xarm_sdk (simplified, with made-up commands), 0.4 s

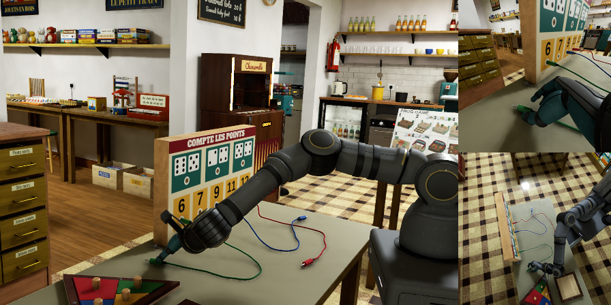R 658 80 27, 71 -1 -71, -2 -100 0, 14, tips 13 21 104, 13 59 105, 6 36 62. Base. Camera 344 946 457, 18 -96 -19, -98 -20 4
arm.set_servo_cartesian([657.5, 80.5, 26.5, -179.7, -45.0, -1.4])
arm.set_gripper_position(151)
arm.move_thumb(12.6, 20.6, 104.1)
arm.move_index(13.0, 58.7, 104.9)
arm.move_middle(5.5, 36.3, 62.1)
base.move(0.0, 0.0, 0.0)

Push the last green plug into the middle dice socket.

arm.set_servo_cartesian([667.2, 80.3, 11.6, -179.8, -45.1, -1.5])
arm.set_gripper_position(156)
arm.move_thumb(13.1, 20.7, 104.1)
arm.move_index(13.0, 58.6, 104.8)
arm.move_middle(5.5, 36.4, 62.3)
base.move(-0.1, -0.1, 0.0)
